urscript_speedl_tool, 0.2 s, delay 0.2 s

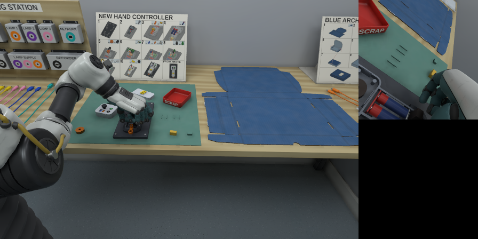R -134 430 550, 2 100 0, 100 -2 -2, 16, tips 17 25 106, 17 69 108, 6 43 74, -10 40 66, -21 39 60. Base. Camera 458, 1 60 80, 100 -1 0

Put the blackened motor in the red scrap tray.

speedl(in_tool([0.000, 0.008, -0.004, 0.00, 0.00, 0.00]), a=5)
rq_move(212)
set_thumb([0.000, 0.000, 0.000])
set_index([0.000, 0.000, 0.000])
set_middle([0.000, 0.000, 0.000])
set_ring([0.000, 0.000, 0.000])
set_little([0.000, 0.000, 0.000])
set_base([0.000, 0.000, 0.00])
